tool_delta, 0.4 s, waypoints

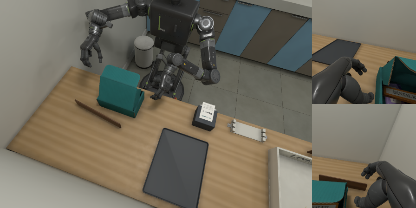R -282 667 610, 16 86 -48, -62 -29 -73, 55, tips 15 12 124, 24 82 125, 6 82 125, -10 40 66, -21 39 60. L 27 782 511, -66 73 -18, -20 7 98, 55, tips 15 -12 125, 24 -82 125, 6 -82 125, -10 -41 66, -21 -39 60. Base. Camera 1772, 6 87 48, 100 -7 0

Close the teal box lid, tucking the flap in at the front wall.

R617479530519464465501t500500500i500501500m500500500r500501499l501500500 L508492523474467524501t500501500i500499500r500500500l500500500 B500500500
